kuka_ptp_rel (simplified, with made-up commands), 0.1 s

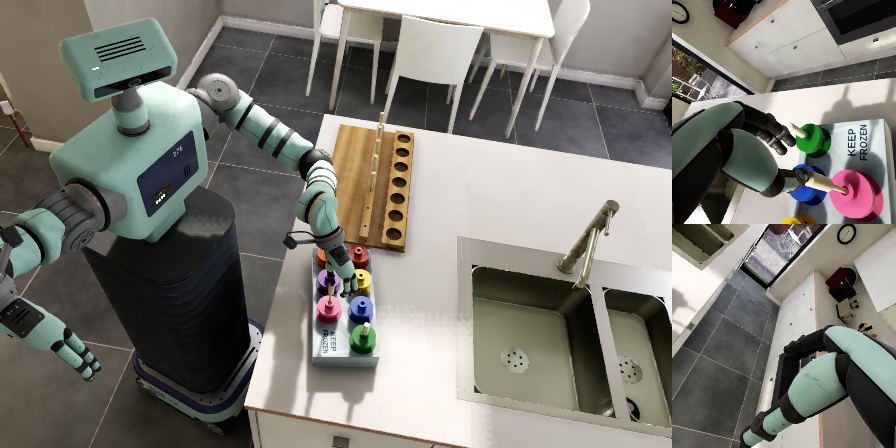R joints -18 106 70 93 148 -127 60, 311 -466 503, 1 0 -100, 100 0 1, 81, tips 13 -10 103, 18 89 104, 3 90 105. L joints 64 19 -38 93 72 -114 80, 523 -6 201, 0 0 -100, -95 30 0, 25, tips 13 -21 104, 20 -59 105, 6 -59 105. Torso joints 356. Base. Camera 728 -578 1160, -24 59 -77, 89 46 8

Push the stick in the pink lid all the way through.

R: PTP_REL {A1 0.02, A2 -0.03, A3 0.05, A4 0.04, A5 0.05, A6 -0.09, A7 0.08}
L: PTP_REL {A1 -1.23, A2 -0.08, A3 -0.74, A4 -0.07, A5 -1.77, A6 1.73, A7 -0.78}
L: GRIP(27.4)
